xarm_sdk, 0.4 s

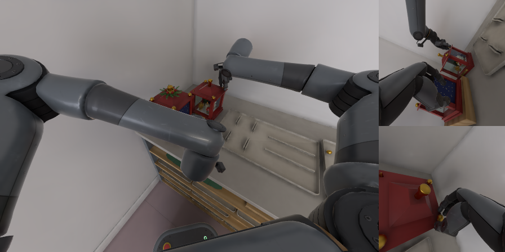R 714 -314 172, -1 -13 -99, 100 -9 0, 25, tips 17 26 124, 25 67 125, 6 67 125, -13 40 63. L 457 -85 146, 61 21 -76, -74 48 -46, 17, tips 17 -23 124, 25 -69 125, 6 -44 75, -13 -40 67. Base. Camera 129 -15 518, 68 -13 -72, -18 -98 0
right.set_servo_cartesian([714.3, -313.6, 171.8, 180.0, 7.6, 85.1])
right.set_gripper_position(222)
right.move_thumb(16.8, 25.5, 123.7)
right.move_index(25.4, 67.2, 124.7)
right.move_middle(5.6, 67.1, 124.6)
right.move_ring(-13.2, 40.2, 63.3)
left.set_servo_cartesian([456.6, -85.4, 145.7, -148.7, 27.0, -107.7])
left.set_gripper_position(148)
left.move_thumb(17.0, -23.1, 123.8)
left.move_index(25.5, -68.7, 124.7)
left.move_middle(5.6, -43.8, 75.2)
left.move_ring(-13.1, -40.4, 66.8)
base.move(0.0, 0.0, 0.0)

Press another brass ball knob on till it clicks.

right.set_servo_cartesian([714.5, -313.7, 173.9, 179.9, 7.6, 85.1])
right.set_gripper_position(215)
right.move_thumb(16.8, 26.1, 123.8)
right.move_index(25.7, 67.0, 124.7)
right.move_middle(5.6, 67.0, 124.6)
right.move_ring(-13.2, 40.1, 66.1)
left.set_gripper_position(147)
left.move_thumb(17.1, -23.1, 123.0)
left.move_index(25.3, -68.9, 124.7)
left.move_middle(5.6, -43.8, 75.3)
left.move_ring(-13.2, -39.7, 66.4)
